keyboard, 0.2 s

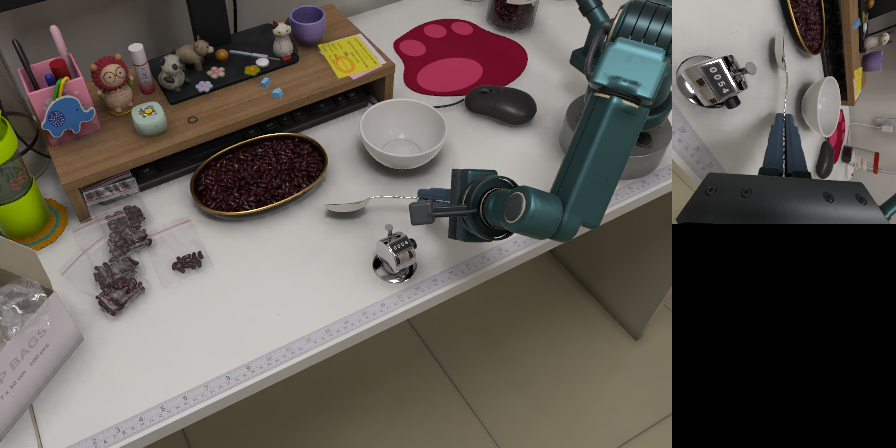R 109 630 584, -32 65 69, 5 -72 70, 1. Camera 670, -1 76 65, 100 2 0

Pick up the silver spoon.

> a1 f7 x1
